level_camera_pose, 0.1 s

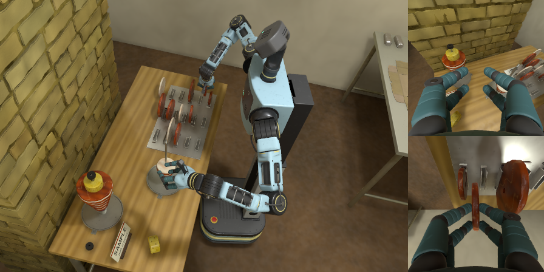R 152 1368 1459, 8 88 47, -98 -1 18, 7, tips 19 -12 130, 19 11 130, -19 11 130, -19 -12 131. L -34 1090 670, -73 48 49, 56 0 83, 26, tips 19 21 131, 19 -21 131, -19 -21 131, -19 21 131. Base. Camera 1531, 8 78 62, 99 -10 0
R538842615508588547402499518007t500500500i500500500m500500500r500500500 L492773417427548549556500583026t500500500i500500500m500500500r500500500 B500500500

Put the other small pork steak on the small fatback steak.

R540843625507588547402498519000t500510496i500483492m500483491r500519491 L492773418427548549556500583026i500500499
